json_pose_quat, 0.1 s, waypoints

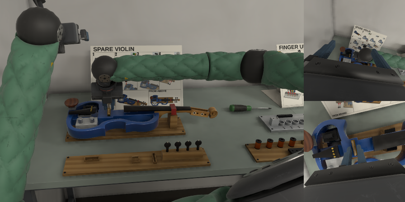R 920 136 968, 39 -16 -91, -38 -92 0, 16. L 806 292 1283, 85 -39 -36, -40 -92 6, 110. Base. Camera 16 451 1503, 77 -43 -47, -48 -88 1
{"right": {"position": [0.920, 0.136, 0.968], "rotation": [0.040, 0.958, -0.190, 0.210], "gripper": 0.016}, "left": {"position": [0.806, 0.292, 1.283], "rotation": [0.140, 0.810, -0.151, 0.549], "gripper": 0.110}, "base": [0.000, 0.000, 0.000]}

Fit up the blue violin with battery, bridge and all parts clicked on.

{"right": {"position": [0.920, 0.136, 0.985], "rotation": [0.041, 0.958, -0.188, 0.214]}, "left": {"position": [0.805, 0.291, 1.283]}, "base": [0.000, 0.000, 0.001]}
